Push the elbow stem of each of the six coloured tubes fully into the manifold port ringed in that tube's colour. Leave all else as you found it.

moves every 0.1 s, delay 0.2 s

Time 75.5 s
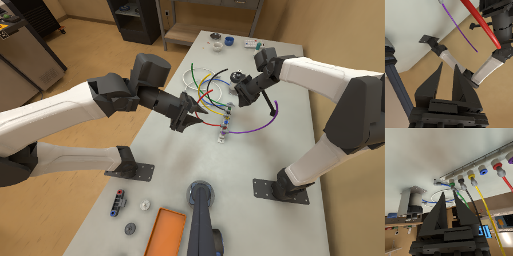C558 R554632368462584539429501429020 L511593319587547484549426546028

R497521523499514499500 L503490508514503504500
R498521507498506499500 L502494505509502503500
R499513502
L500498501
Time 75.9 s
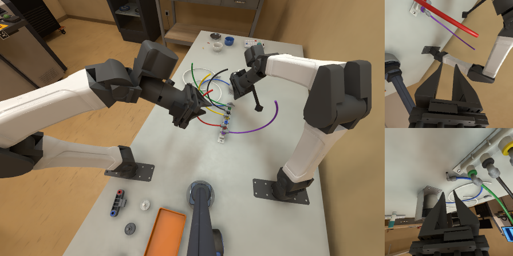C558 R553638379473585545415501447020 L512589322583554490555421528028

hold
hold
hold
R501509499500501501500 L500500500
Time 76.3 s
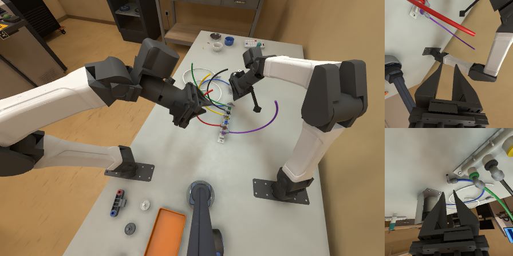C558 R553638379473585545415500447020 L512588322583555490555421528028

R503514498501501502500
R502521495
R502522496
R499519499
R498515501
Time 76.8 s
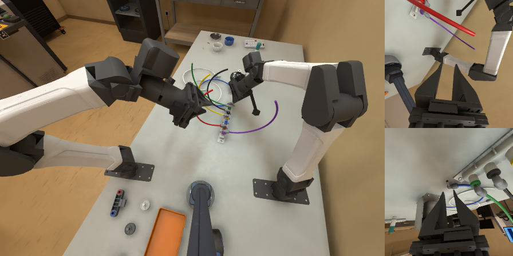C558 R554645378472585545415499448020 L512588322583555490555421528028

R499513501
R500511500499500500500
R500508500
hold
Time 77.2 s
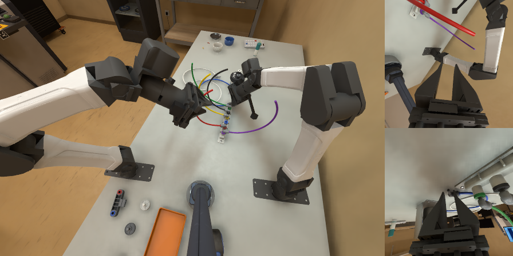C558 R553649378471584547415500448020 L512588322583555490555421528028

hold
R500504500499500500480
hold
R499504499
